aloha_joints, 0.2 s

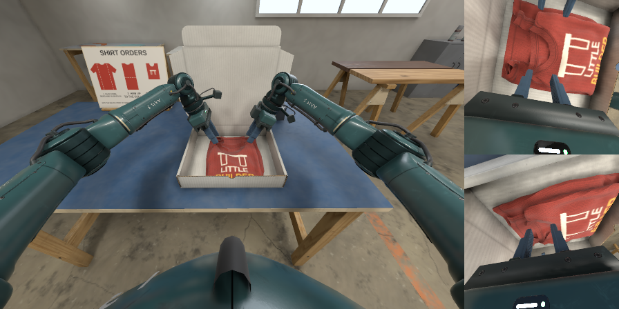R joints 79 18 -65 57 -91 87 -54, 599 -69 80, 0 43 -91, -100 -1 0, 35. L joints 80 19 -67 58 -88 86 -52, 595 65 79, -1 -43 -90, -100 -1 1, 36. Torso joints 289. Base. Head 0 42. Camera 113 0 424, 74 0 -67, 0 -100 0
[1.388, 0.329, -1.174, 1.020, -1.538, 1.502, -0.916, 0.33, 1.373, 0.319, -1.129, 1.002, -1.580, 1.523, -0.951, 0.32, 0.289, 0.000, 0.000, 0.000, 0.001, 0.733]

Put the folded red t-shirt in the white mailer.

[1.373, 0.329, -1.179, 1.013, -1.544, 1.488, -0.928, 0.33, 1.360, 0.313, -1.135, 0.986, -1.585, 1.508, -0.966, 0.32, 0.289, 0.000, 0.000, 0.000, 0.001, 0.734]
